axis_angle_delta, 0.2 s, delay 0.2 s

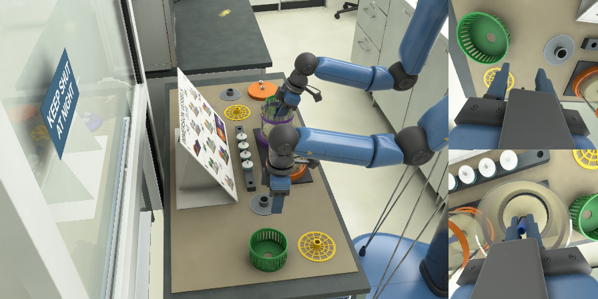R 527 -258 108, 38 -3 -93, -9 -100 0, 15. L 616 154 135, 5 -4 -100, -10 -99 3, 50. Base. Camera 796 976 1026, -5 -77 -64, -99 10 -5

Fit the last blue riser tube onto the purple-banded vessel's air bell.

right position: -0.1 0.0 -0.3; rotation: 0.15 0.99 0.06 1.7; gripper: 0.0
left position: 0.3 -0.1 -0.2; rotation: 0.33 0.94 -0.01 0.2
base: 0.0 0.0 0.0
